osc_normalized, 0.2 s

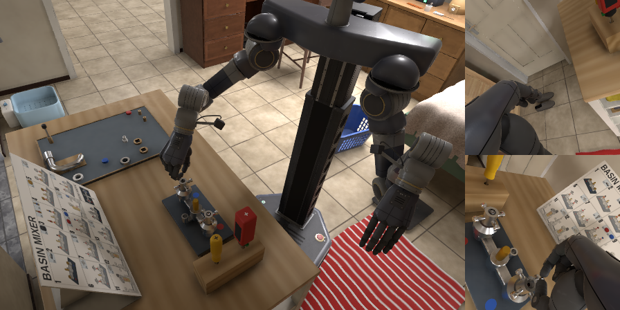R 516 -178 982, 0 0 -100, 97 26 0, 0, tips 18 35 106, 19 55 108, 7 44 68, -10 41 61, -22 40 55. L 347 351 1016, 0 0 -100, -100 0 0, 96, tips 15 12 123, 21 -106 124, 4 -106 125, -13 -107 122, -28 -104 102. Base. Camera 937 320 1693, -58 -43 -70, -62 78 4

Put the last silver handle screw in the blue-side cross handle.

[0.011, 0.011, -0.045, 0.000, 0.000, 0.000, 1.00, 0.000, 0.000, 0.000, 0.000, 0.000, 0.000, 0.000, 0.000, 0.000, 0.000, 0.000, 0.000, 0.000, 0.000, 0.000, 0.000, 0.000, 0.000, 0.000, 0.000, 0.000, -1.00, 0.000, 0.000, 0.000, 0.000, 0.000, 0.000, 0.000, 0.000, 0.000, 0.000, 0.000, 0.000, 0.000, 0.000, 0.000, 0.000, 0.000, 0.000]
